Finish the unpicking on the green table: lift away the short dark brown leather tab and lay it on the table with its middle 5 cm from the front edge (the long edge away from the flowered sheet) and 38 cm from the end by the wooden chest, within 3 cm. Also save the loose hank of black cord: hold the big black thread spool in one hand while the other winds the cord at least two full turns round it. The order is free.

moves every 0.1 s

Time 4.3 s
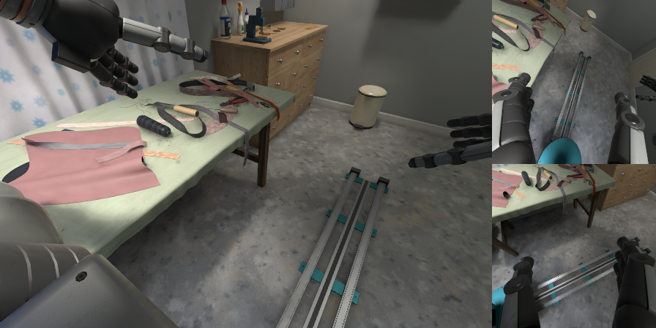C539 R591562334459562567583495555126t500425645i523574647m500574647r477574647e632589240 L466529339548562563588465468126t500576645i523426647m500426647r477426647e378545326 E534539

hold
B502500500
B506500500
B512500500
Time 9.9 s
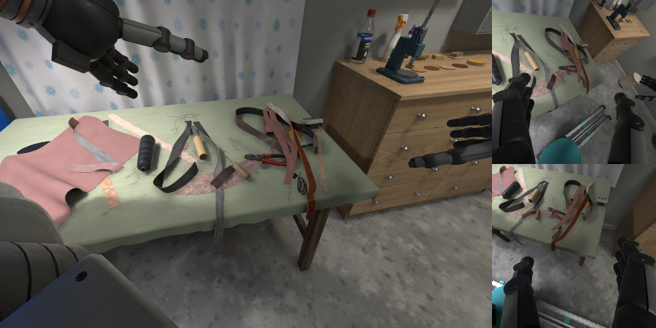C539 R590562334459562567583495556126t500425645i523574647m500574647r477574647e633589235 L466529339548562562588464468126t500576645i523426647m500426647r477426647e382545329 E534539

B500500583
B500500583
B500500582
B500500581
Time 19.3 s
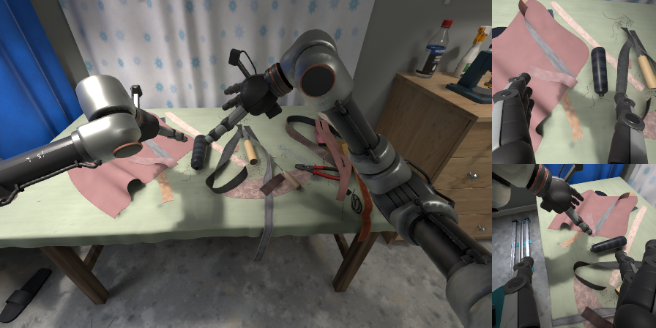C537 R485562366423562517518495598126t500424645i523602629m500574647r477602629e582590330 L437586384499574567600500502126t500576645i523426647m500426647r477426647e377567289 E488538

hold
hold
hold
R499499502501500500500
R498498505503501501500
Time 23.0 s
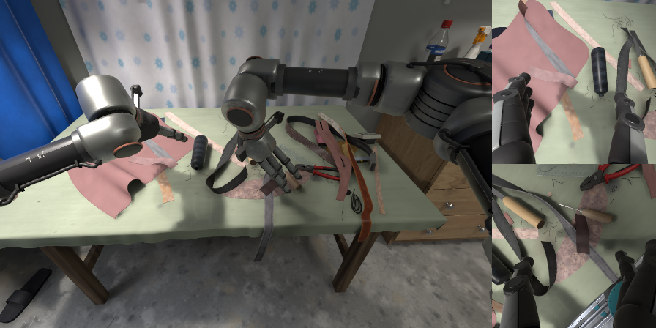C537 R512597371522590537575509435126t500424645i523602629m500574647r477602629e581537334 L437586384499574567600500502126t500576645i523426647m500426647r477426647e377567289 E488538

R526487517507502483500e495496500
R520489512505502487500e495496500
R513492508503501491500e497497500
R507495504502501495500e498499500
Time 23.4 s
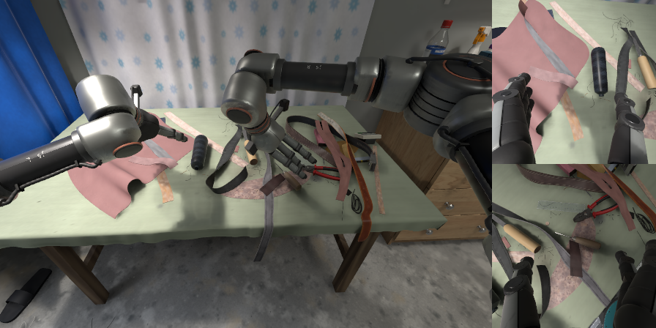C537 R521593376537583542574500433126t500424645i523602629m500574647r477602629e580536333 L437586384499574567600500502126t500576645i523426647m500426647r477426647e377567289 E488538

hold
hold
hold
R501504501498502502500t500505500m500495500 Lt500494500i500506500m500506500r500506500
R503508503496503504500t500511500m500489500 Lt500489500i500511500m500511500r500511500
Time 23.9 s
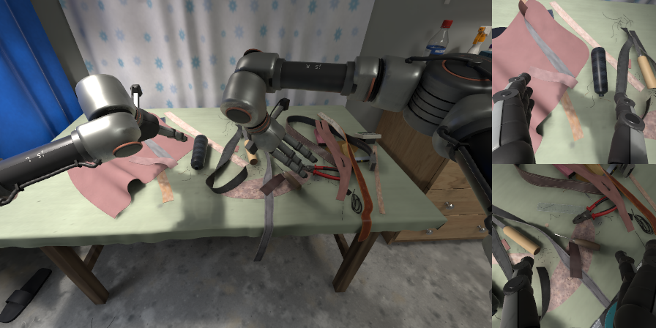C537 R521593376538583541573500432126t500426645i523602629m500572647r477602629e580536334 L437586384499574567600500502126t500574645i523428647m500428647r477428647e377567289 E488538

R504509504496504505500t500511500m500489500 Lt500489500i500511500m500511500r500511500
R504509504496504505500t500510499m500489499 Lt500490500i500511500m500511500r500511500
R503509503496504505500t500508499m500489499 Lt500493500i500511500m500511500r500511500
R503509504496504506500t500507500m500489500 Lt500494500i500511500m500511500r500511500
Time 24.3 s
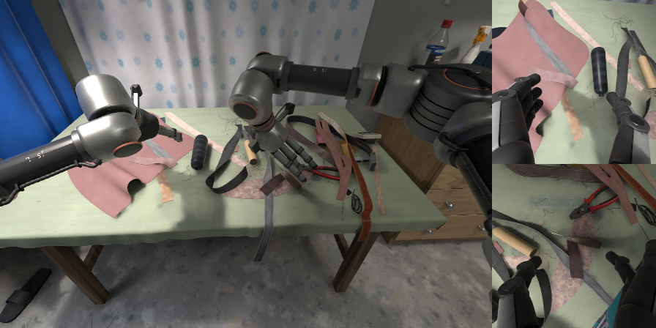C537 R523597378534588533569501428101t500439645i523602629m500557646r477602629e582540334 L437586384499574567600500502101t500562646i523443647m500443647r477443647e377567289 E488538

R503509504496504506500t500506500m500488500 Lt500494500i500511500m500511500r500511500
R503509504495504505500t500507500m500487496 Lt500493500i500511500m500511500r500511500
R503509504495504505500t500508500m500488492 Lt500492499i500511500m500511500r500511500
R504509503496504505500t500509500m500487486 Lt500491499i500504500m500504500r500504500
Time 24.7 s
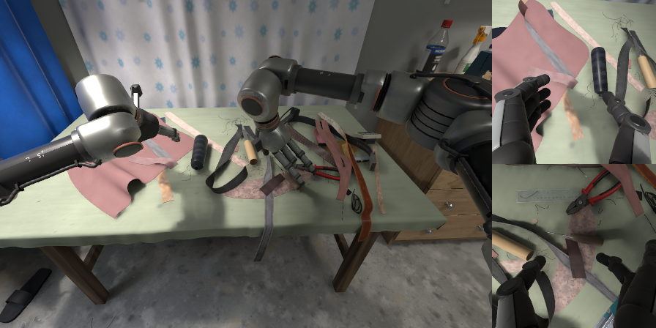C537 R524601379528593525564501423077t500446645i523602629m500540643r477602629e585544334 L437586384499574567600500502080t500555646i523456647m500456647r477456647e377567289 E488538

R504509504496504505500t500509499m500489488 Lt500490500i500504500m500504500r500504500
R504509504496504505500t500509496m500496494 Lt500490500
R503509503496504505500t500509492m500497497 Lt500498500
R503509504496504506500t500509490 Lt500489499i500509499m500509499r500509499
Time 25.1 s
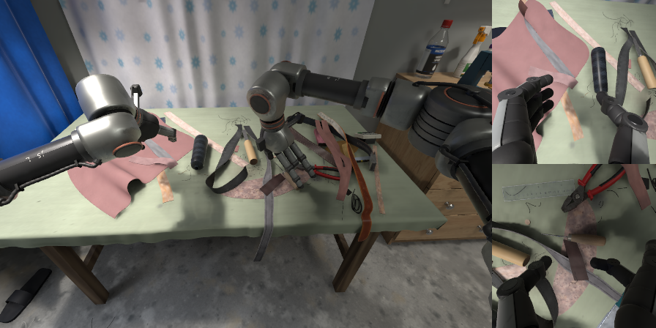C537 R525605381522596517559501419057t500457642i523602629m500531632r477602629e587547334 L437586384499574567600500502068t500545645i523460647m500460647r477460647e377567289 E488538

R504509504496504506500t500512487 Lt500498500i500501500m500501500r500501500
R504509504496504505500t500508495i500500501m500496499r500500501 Lt500495500i500502500m500502500r500502500
R503509503496504505500t500508499i500496504m500486495r500496504 Lt500500499i500497500m500497500r500497500
R503509503496504505500t500497500i500499500m500501500r500499500 Lt500500499
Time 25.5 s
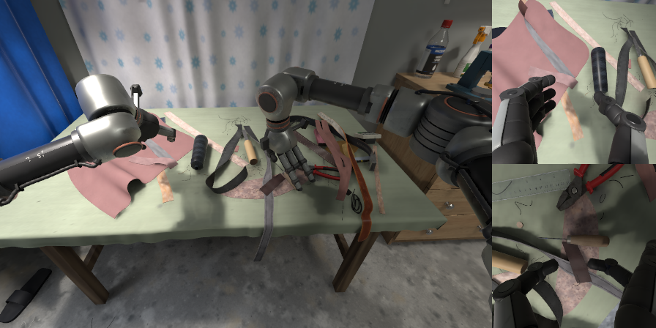C537 R527609382515598510553500415039t500469632i523602630m500525629r477602630e589551334 L437586384499574567600500502060t500541645i523463647m500463647r477463647e377567289 E488538

R502505502t500499497m500504501 Lt500501500
R501502501499501501500t500500497
R500500500i500502498m500503501r500502498 Li500499500m500499500r500499500
Ri500502498r500502498
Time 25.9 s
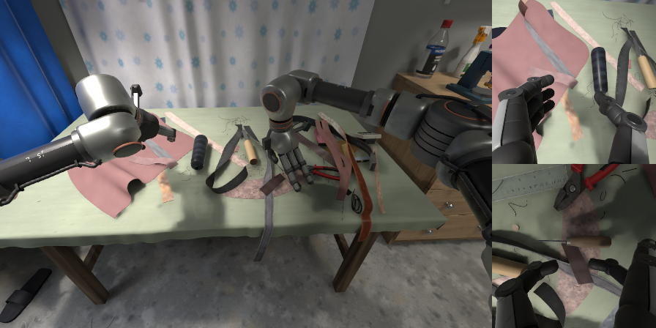C537 R527611383512599507551499414043t500468630i523598633m500528630r477598633e590553334 L437586384499574567600500502063t500542645i523461647m500461647r477461647e377567289 E488538

R500502500
R499514499500502500500i500502498r500502498
R498524499500503500500
R499523499500502500500
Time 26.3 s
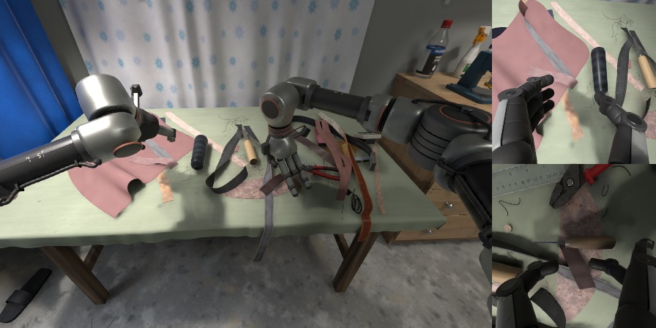C537 R527616382513599506549499413043t500469629i523596635m500529631r477596635e589555334 L437586384499574567600500502063t500542645i523461647m500461647r477461647e377567289 E488538

R500517499
R500512500
R500511500
R500508500
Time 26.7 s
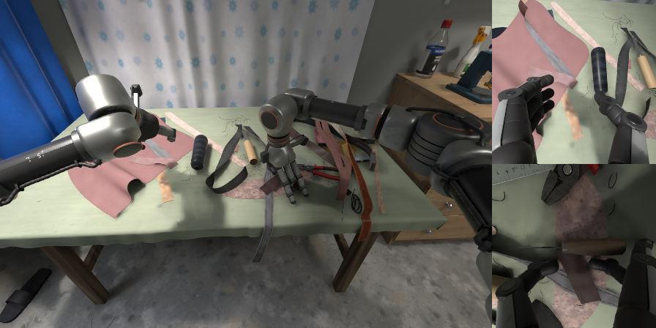C537 R527622382512599506549499413042t500469629i523595635m500529631r477596634e589558334 L437586384499574567600500502063t500542645i523461647m500461647r477461647e377567289 E488538

Rr500505496
Rt500506500i500507494m500495500r500506495
hold
Rt500503500m500495500
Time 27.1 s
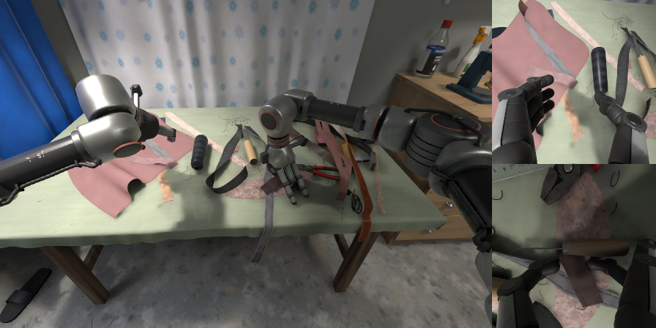C537 R527623382512599506549499413037t500471629i523598633m500526631r477601630e589559334 L437586384499574567600500502063t500542645i523461647m500461647r477461647e377567289 E488538

Rt500499500m500495500
Rm500495500
Rm500495500
Rm500495500
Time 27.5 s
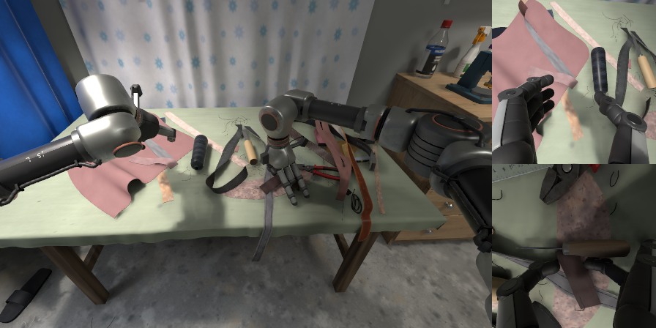C537 R527623382512599506549500413034t500471629i523600632m500522631r477603629e589559334 L437586384499574567600500502063t500542645i523461647m500461647r477461647e377567289 E488538

Rm500495500
Rm500495500
Rt500504500m500497499
Rt500506499i500499501m500495498r500497503
